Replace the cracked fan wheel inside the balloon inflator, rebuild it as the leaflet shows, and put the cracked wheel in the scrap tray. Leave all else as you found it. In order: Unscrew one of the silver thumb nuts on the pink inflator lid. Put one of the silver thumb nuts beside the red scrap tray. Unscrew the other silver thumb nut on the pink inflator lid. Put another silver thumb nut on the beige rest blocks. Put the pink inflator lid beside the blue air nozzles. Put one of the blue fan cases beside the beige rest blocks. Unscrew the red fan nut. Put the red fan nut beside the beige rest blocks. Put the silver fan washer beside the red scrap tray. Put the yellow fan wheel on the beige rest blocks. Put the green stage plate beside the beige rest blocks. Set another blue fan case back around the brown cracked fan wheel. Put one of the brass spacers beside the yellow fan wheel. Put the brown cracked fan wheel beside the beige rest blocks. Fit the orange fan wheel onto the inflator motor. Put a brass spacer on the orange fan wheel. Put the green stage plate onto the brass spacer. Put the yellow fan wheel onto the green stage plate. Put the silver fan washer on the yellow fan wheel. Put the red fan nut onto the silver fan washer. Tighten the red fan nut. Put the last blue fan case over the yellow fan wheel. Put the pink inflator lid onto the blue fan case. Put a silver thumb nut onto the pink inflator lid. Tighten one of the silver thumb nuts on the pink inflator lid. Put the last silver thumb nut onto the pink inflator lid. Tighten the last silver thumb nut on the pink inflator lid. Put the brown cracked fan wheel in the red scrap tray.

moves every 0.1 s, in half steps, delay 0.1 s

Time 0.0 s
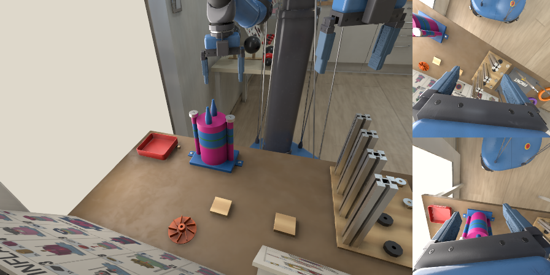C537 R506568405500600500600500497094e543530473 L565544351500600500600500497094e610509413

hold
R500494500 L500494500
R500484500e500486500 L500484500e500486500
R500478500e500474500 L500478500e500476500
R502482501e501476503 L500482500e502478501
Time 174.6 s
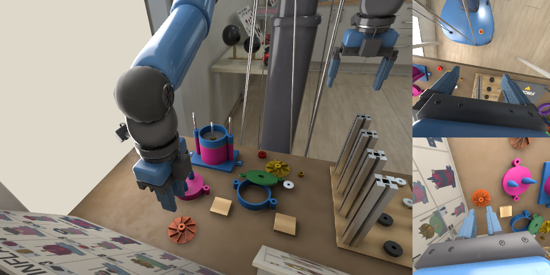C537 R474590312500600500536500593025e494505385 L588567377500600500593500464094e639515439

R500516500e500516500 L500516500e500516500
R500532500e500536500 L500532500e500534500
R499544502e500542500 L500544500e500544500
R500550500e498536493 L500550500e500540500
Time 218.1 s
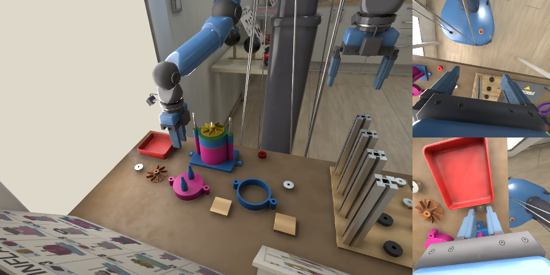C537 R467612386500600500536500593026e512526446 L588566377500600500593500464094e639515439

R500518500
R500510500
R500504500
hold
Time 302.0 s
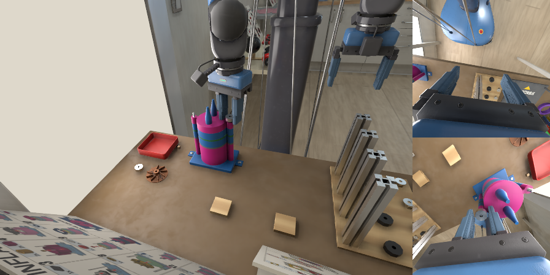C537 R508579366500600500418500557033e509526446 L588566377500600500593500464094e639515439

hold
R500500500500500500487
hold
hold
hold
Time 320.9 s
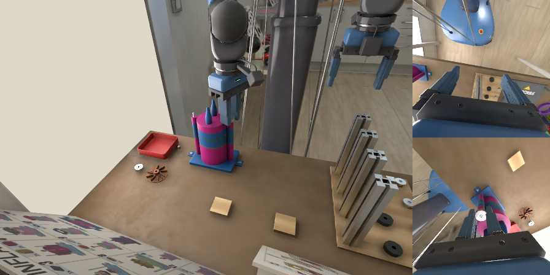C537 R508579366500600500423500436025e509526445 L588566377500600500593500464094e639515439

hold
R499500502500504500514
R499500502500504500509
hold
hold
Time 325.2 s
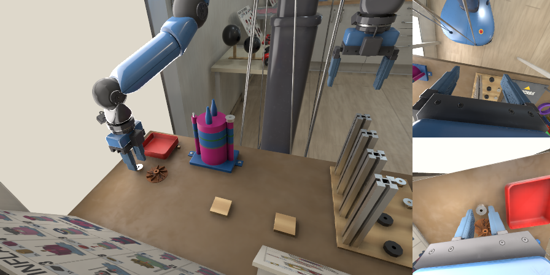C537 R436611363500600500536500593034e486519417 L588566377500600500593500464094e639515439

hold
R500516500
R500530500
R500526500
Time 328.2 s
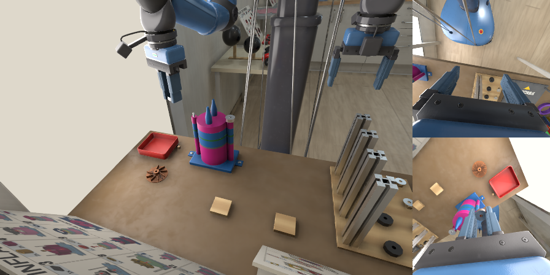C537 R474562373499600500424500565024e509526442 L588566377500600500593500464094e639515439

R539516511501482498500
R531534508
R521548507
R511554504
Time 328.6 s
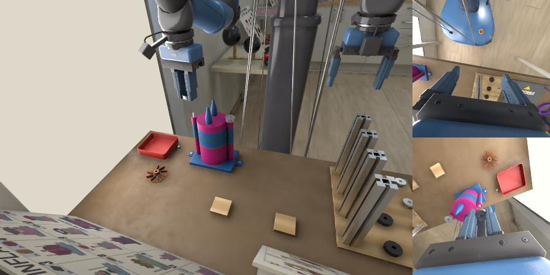C537 R482567375500600500417500556024e512526448 L588566377500600500593500464094e639515439

R506542502
R501522498
hold
R500500500
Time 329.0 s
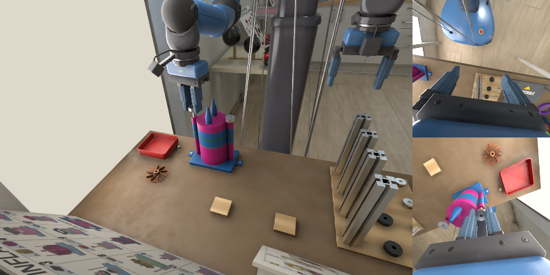C537 R483575376500600500417500556024e512526449 L588566377500600500593500464094e639515439

hold
hold
R499500502
R500502500
R500506500
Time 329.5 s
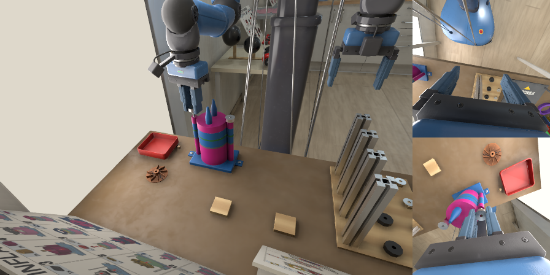C537 R483575376500600500417500556024e512526449 L588566377500600500593500464094e639515439

R500508500
R500510500
R500512500
R502510501
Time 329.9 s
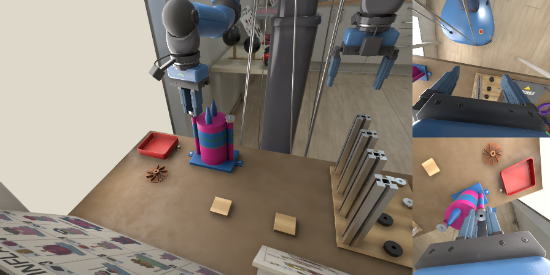C537 R483577376500600500417500556024e512526449 L588566377500600500593500464094e639515439

R501506503
hold
hold
R501502503500546500500
R501502503500592500500
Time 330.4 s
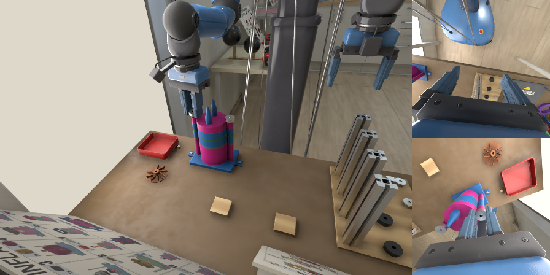C537 R483578375500600500420500560024e512526450 L588566377500600500593500464094e639515439

R501502503500608500500
R501502503500610500500
R501502503500612500500
R501502503500610500500
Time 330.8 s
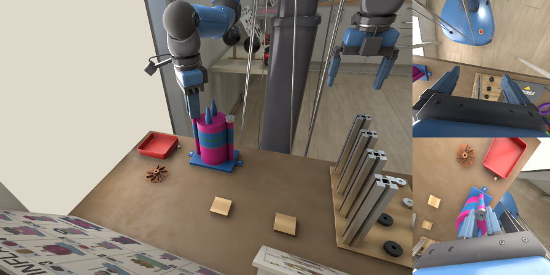C537 R483578376500600500488500599024e512526450 L588566377500600500593500464094e639515439

R501502503500610500500
R501502503500612500500
R501502503501612498500
R501502503501610498500
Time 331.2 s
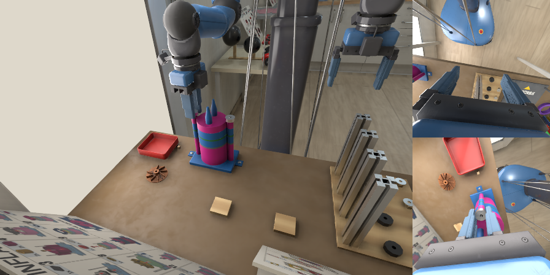C537 R483578376500600500566500575024e512526450 L588566377500600500593500464094e639515439

R501502503500610500500
R501502503500610500500
R501502503501610498500
R501502503501610498500
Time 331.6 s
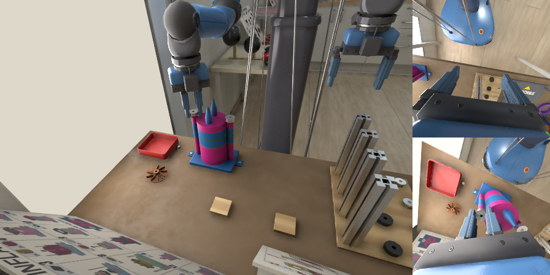C537 R483578376500600500600500502024e512526450 L588566377500600500593500464094e639515439

R501502503500610500500
R501502503500612500500
R501502503501612498500
R501502503501610498500
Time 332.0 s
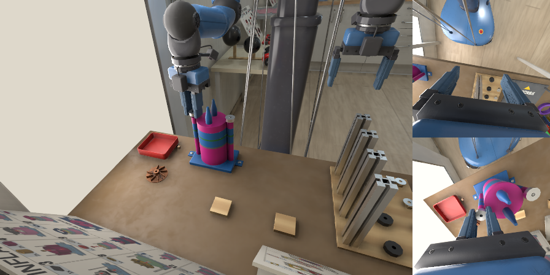C537 R483578376500600500568500427024e512526450 L588566377500600500593500464094e639515439

R501502503500610500500
R501502503500610500500
R501502503500610500500
R501502503500610500500
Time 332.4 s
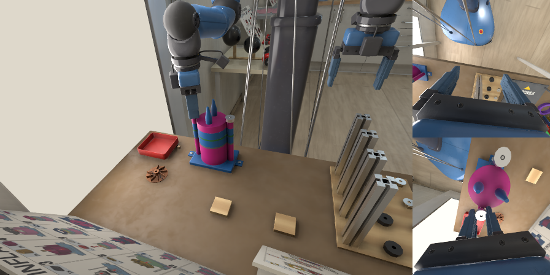C537 R483578376500600500492500400024e512526450 L588566377500600500593500464094e639515439

R501502503500610500500
R501502503500610500500
R501502503500610500500
R501502503500610500500
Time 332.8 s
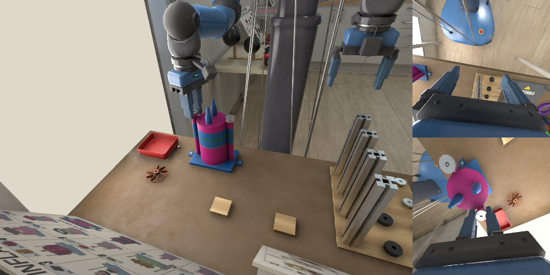C537 R483578376500600500421500439024e512526450 L588566377500600500593500464094e639515439

R501502503500612500500
R501502503500604500514
R501502503500564500509
R501502503500522500500
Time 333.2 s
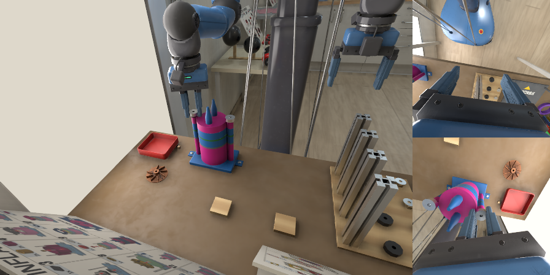C537 R483578376500600500401500511025e512526450 L588566377500600500593500464094e639515439

R500500500
hold
hold
R500498500500494500500
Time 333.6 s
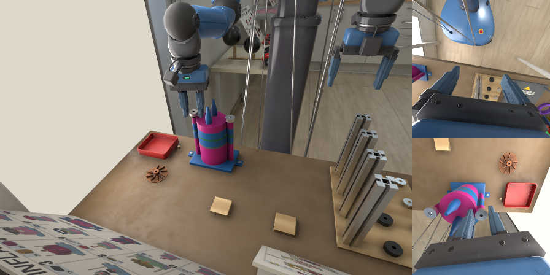C537 R483579376500600500401500515033e512526450 L588566377500600500593500464094e639515439

R500498500500458500500
R500500500500418500500
R500500500500400500500
R500500500500398500500
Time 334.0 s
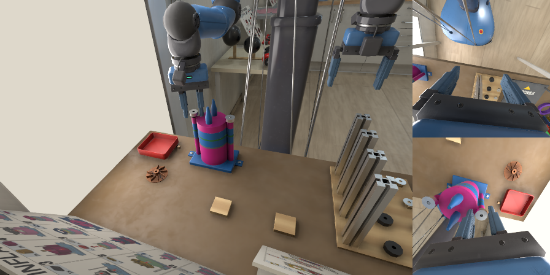C537 R483578376500600500404500474033e512526450 L588566377500600500593500464094e639515439

R500500500500398500500
R500500500500396500500
R500500500500396500500
R500500500500396500500
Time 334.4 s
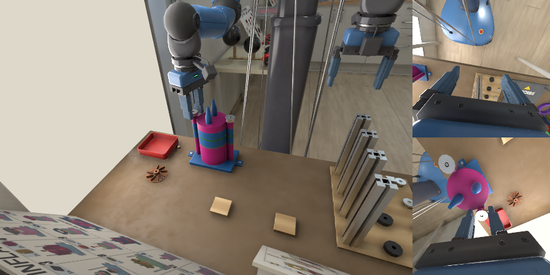C537 R483578376500600500451500413033e512526450 L588566377500600500593500464094e639515439

R500500500500398500500
R500498500500398500500
R500498500500398500500
R500500500500398500500
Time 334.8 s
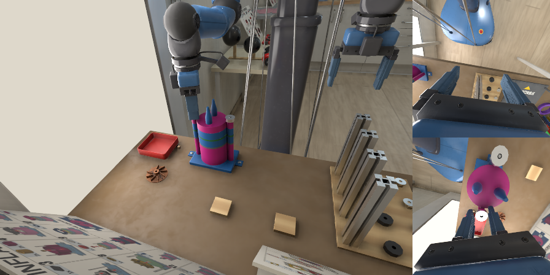C537 R483578376500600500526500404033e512526450 L588566377500600500593500464094e639515439

R500500500502398501500
R500500500502398501500
R500500500500396500500
R500500500500396500500
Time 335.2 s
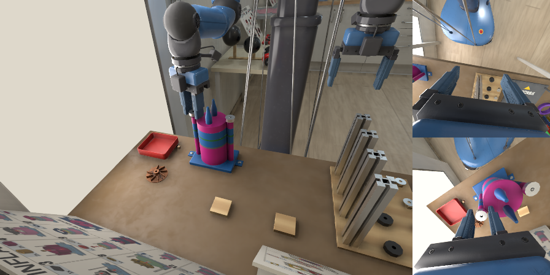C537 R483578376500600500587500450033e512526450 L588566377500600500593500464094e639515439

R500500500500398500500
R500500500500398500500
R500500500500396500500
R500498500500396500500
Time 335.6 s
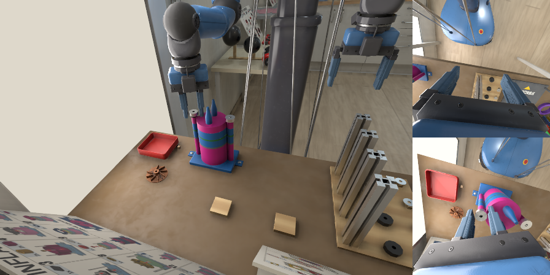C537 R483579376500600500597500526033e512526450 L588566377500600500593500464094e639515439

R500498500500398500500
R500500500500398500500
R500500500500398500500
R500500500500396500500
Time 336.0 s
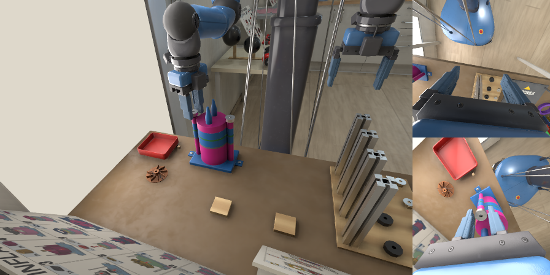C537 R483578376500600500550500587033e512526450 L588566377500600500593500464094e639515439

R500500500500396500500
R500500500500398500500
R500498500500398500500
R500498500500404500500
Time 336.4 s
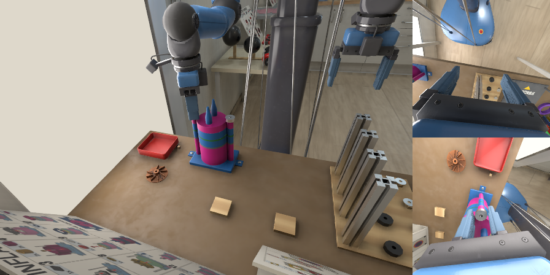C537 R483579376500600500474500596033e512526449 L588566377500600500593500464094e639515439

R500500500500440500500
hold
hold
R500500500500500500487
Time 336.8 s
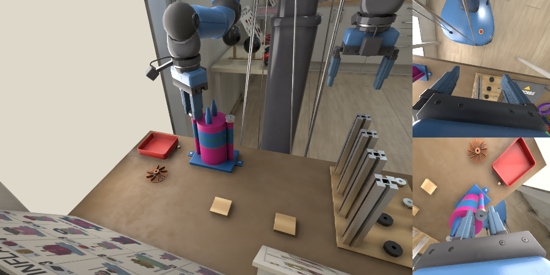C537 R483578376500600500441500581033e512526449 L588566377500600500593500464094e639515439

hold
hold
hold
hold
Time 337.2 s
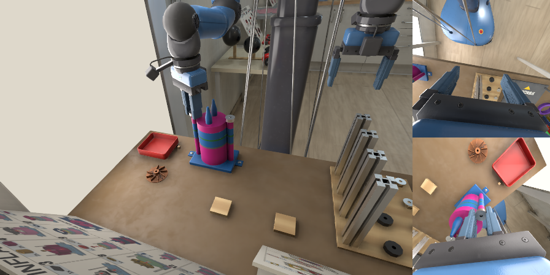C537 R483579376500600501441500581024e512526449 L588566377500600500593500464094e639515439

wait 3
R500498500499544502500
R500498500499588502500
R500498500500602500500
R500498500500602500500
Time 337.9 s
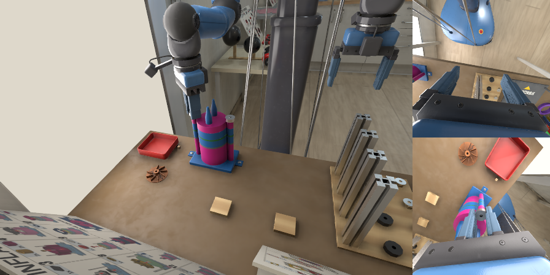C537 R483579376500600500479500598024e512526449 L588566377500600500593500464094e639515439

R499498502500604500500
R499498502500604500500
R499498502500602500500
R499498502500602500500
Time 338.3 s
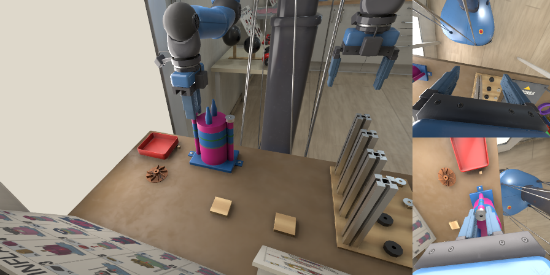C537 R483579375500600500555500584024e512526450 L588566377500600500593500464094e639515439

R499498502500604500500
R499498502500604500500
R499498502500602500500
R499498502500602500500
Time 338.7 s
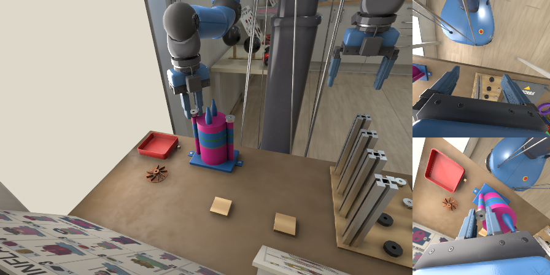C537 R483579375500600500598500521024e512526450 L588566377500600500593500464094e639515439

R499498502500604500500
R499498502500604500500
R501498503500602500500
R501498503500602500500
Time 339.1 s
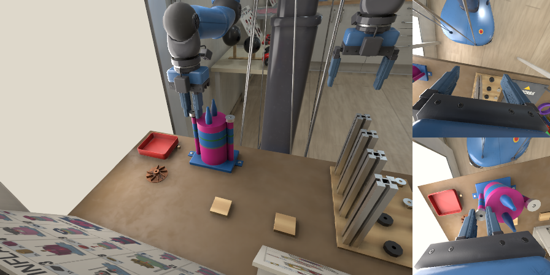C537 R483579375500600500584500445024e512526450 L588566377500600500593500464094e639515439

R501498503500602500500
R501500503500604500500
R501498503501604498500
R501498503501602498500
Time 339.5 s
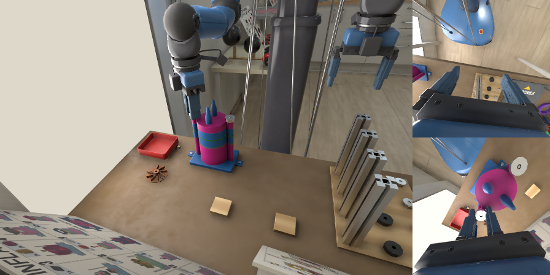C537 R483579375500600500520500402024e512526450 L588566377500600500593500464094e639515439

R502498501500602500500
R502498501500604500500
R502498501500602500500
R502498501500602500500
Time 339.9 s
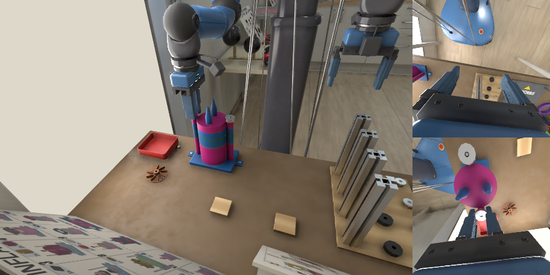C537 R483579376500600500445500416024e512526450 L588566377500600500593500464094e639515439

R500498500500604500500
R500498500500604500500
R500498500500602500500
R500500500500596500514
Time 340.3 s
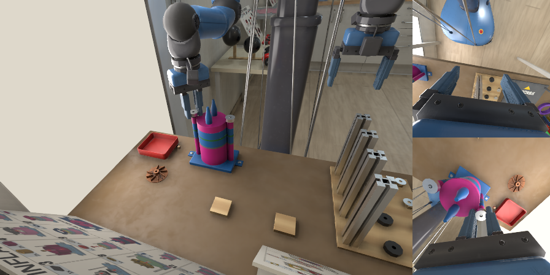C537 R483579376500600500402500479024e512526450 L588566377500600500593500464094e639515439

R500498500500560500509
R500498500500520500500
hold
hold
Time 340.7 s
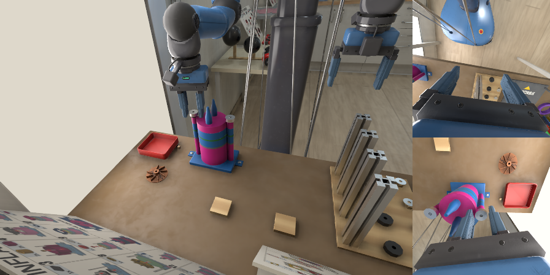C537 R483579376500600500401500516038e512526450 L588566377500600500593500464094e639515439

hold
R500500500500492500500
R500500500500456500500
R500500500500418500500
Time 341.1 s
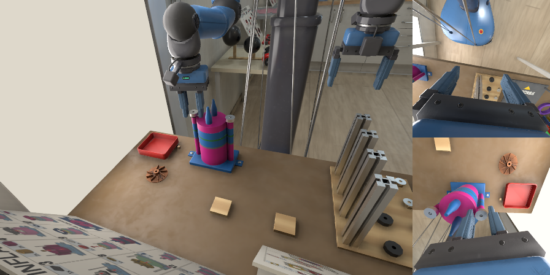C537 R483579376500600500400500509033e512526450 L588566377500600500593500464094e639515439

R500500500500400500500
R500500500500398500500
R500500500500398500500
R500500500500396500500
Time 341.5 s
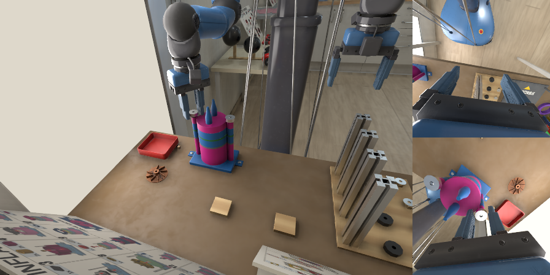C537 R483579376500600500421500439033e512526450 L588566377500600500593500464094e639515439

R502500501500398500500
R502500501500398500500
R500498500500396500500
R499498502500396500500
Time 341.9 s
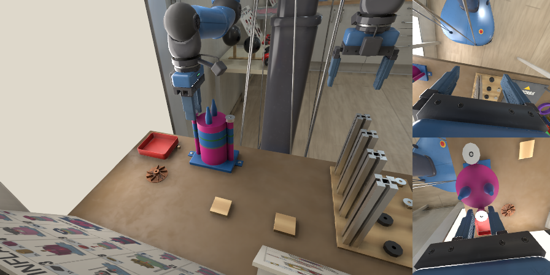C537 R483579376500600500487500401033e512526450 L588566377500600500593500464094e639515439

R500500500500398500500
R500500500500398500500
R500500500500396500500
R500500500502398501500
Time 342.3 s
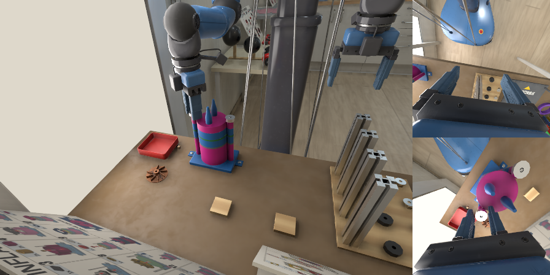C537 R483579376500600499561500421033e512526450 L588566377500600500593500464094e639515439

R500500500502398501500
R500498500500396500500
R500500500500396500500
R500500500500398500500
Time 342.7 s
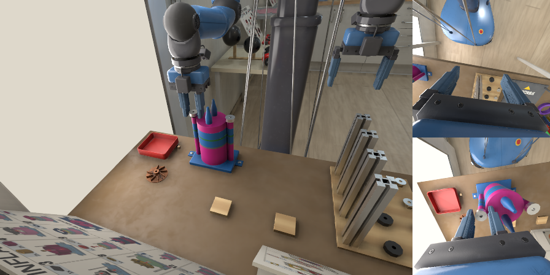C537 R483579376500600500599500488033e512526450 L588566377500600500593500464094e639515439

R500500500500398500500
R500498500500398500500
R500500500500396500500
R500500500500396500500
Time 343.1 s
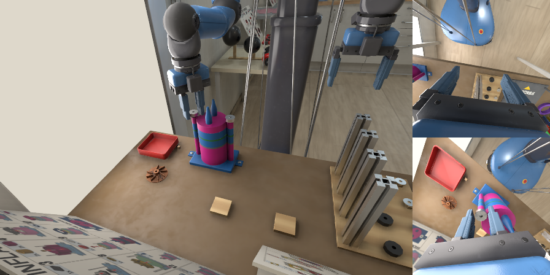C537 R483579376500600500579500561033e512526450 L588566377500600500593500464094e639515439

R500500500500398500500
R500498500500398500500
R500498500500398500500
R500500500500396500500
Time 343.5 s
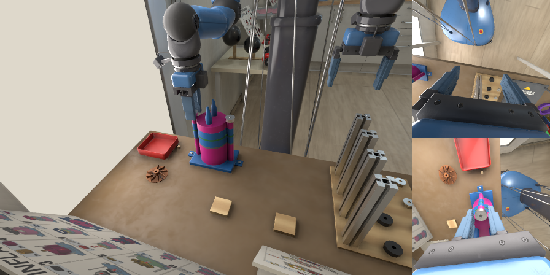C537 R483579376500600500513500599033e512526450 L588566377500600500593500464094e639515439

R500500500500396500500
R500500500500404500500
R500500500500442500500
R500500500500480500500
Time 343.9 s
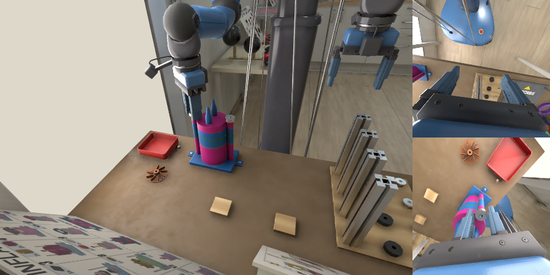C537 R483579376500600500444500583033e512526449 L588566377500600500593500464094e639515439

hold
R500500500500500500487
hold
hold
hold
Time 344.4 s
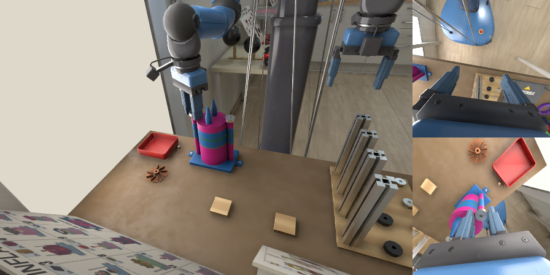C537 R483579376500600500441500581033e512526449 L588566377500600500593500464094e639515439

hold
R500498500
hold
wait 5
R500496500500544500500
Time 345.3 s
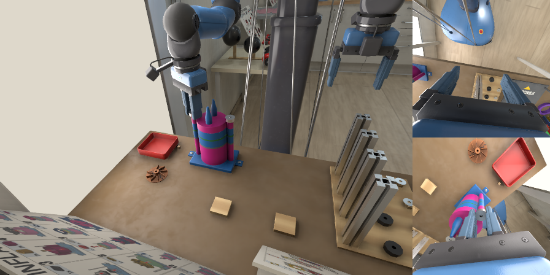C537 R483579376500600500441500581024e512526449 L588566377500600500593500464094e639515439

R500498500500588500500
R500498500499602502500
R500496500499602502500
R500496500500602500500
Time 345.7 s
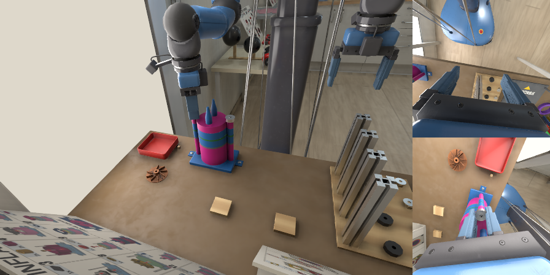C537 R483579375500600500509500600024e512526450 L588566377500600500593500464094e639515439

R499498502500604500500
R499496502500604500500
R499496502500602500500
R499496502500602500500
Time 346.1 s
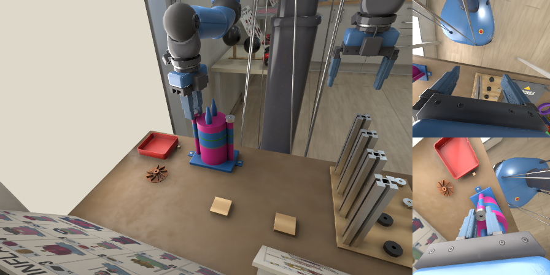C537 R483579375500600500576500565024e512526450 L588566377500600500593500464094e639515439

R499498502500604500500
R499498502500604500500
R499498502500602500500
R499498502500602500500
